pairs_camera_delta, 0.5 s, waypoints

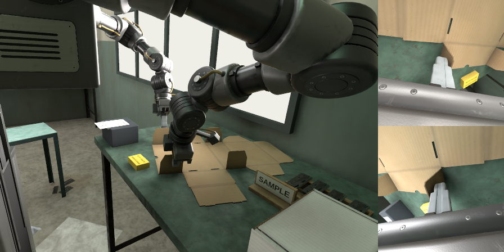R -39 108 668, -17 68 72, 17 73 -66, 0. L -100 21 909, 6 99 -13, 24 -14 -96, 0. Base. Camera 372, 6 -94 -33

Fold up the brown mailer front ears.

R: position x=-15 y=+9 z=+60 rotation rx=+0.1 ry=+0.1 rz=+0.0 | L: position x=+11 y=+47 z=-41 rotation rx=-0.1 ry=+0.0 rz=+0.0 grip=+1 | base forward=+0 left=+0 turn_left=+0.0
